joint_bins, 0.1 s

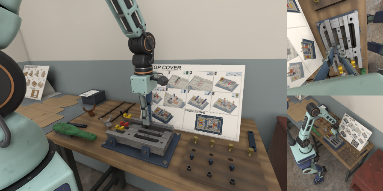R joints -12 24 -9 125 8 29 -109, 428 30 77, 4 1 -100, -96 -26 -4, 14. Torso joints 383. Base. Camera 53 -311 360, 68 64 -34, 67 -74 -6

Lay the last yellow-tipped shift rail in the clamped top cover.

128 129 128 128 128 127 128 0 128 128 128 128
